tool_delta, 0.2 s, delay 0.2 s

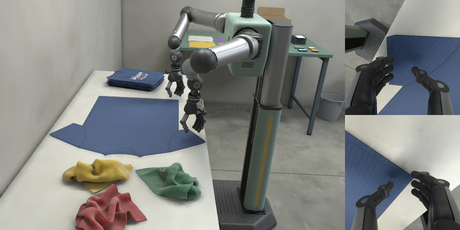R 47 773 2036, 1 100 1, 78 -1 63, 37, tips 0 -28 145, 23 27 147, 0 27 147, -23 27 147. L 130 768 1557, 0 100 -1, -87 -1 -49, 38, tips 0 29 145, 23 -27 147, 0 -27 147, -23 -27 147. Base. Camera 1625, 2 41 91, 100 -5 0

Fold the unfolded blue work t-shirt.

R495499517500500493501t500500500i500500501m500500501r500500501 L499491519499500496500t500500500i500500500m500500500r500500500 B500500500
